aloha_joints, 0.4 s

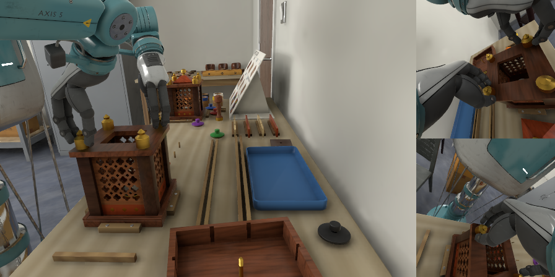R joints 64 24 -81 94 101 -84 -86, 318 -52 1001, 0 0 -100, -87 48 0, 27, tips 16 26 125, 24 68 125, 7 68 125. L joints 58 37 -76 106 58 -53 7, 427 61 999, -1 1 -100, -50 87 1, 27, tips 15 -26 124, 24 -68 126, 6 -67 125. Torso joints 451. Base. Camera 590 -494 1153, -9 94 -34, 100 8 -5
[1.012, 0.646, -1.334, 1.844, 1.012, -0.931, 0.119, 0.28, 0.015, -0.026, 0.124, 0.024, -0.068, 0.126, 0.006, -0.067, 0.125, 1.109, 0.420, -1.415, 1.633, 1.759, -1.472, -1.497, 0.28, 0.016, 0.026, 0.125, 0.024, 0.068, 0.125, 0.007, 0.068, 0.125, 0.451, 0.000, 0.000, 0.000]

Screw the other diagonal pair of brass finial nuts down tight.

[0.803, 0.526, -1.187, 1.994, 0.405, -1.355, 0.908, 0.28, 0.015, -0.026, 0.124, 0.024, -0.068, 0.126, 0.006, -0.067, 0.125, 1.203, 0.211, -1.537, 1.468, 1.758, -1.764, -2.004, 0.28, 0.015, 0.026, 0.125, 0.024, 0.067, 0.125, 0.007, 0.068, 0.125, 0.451, 0.000, 0.000, 0.000]
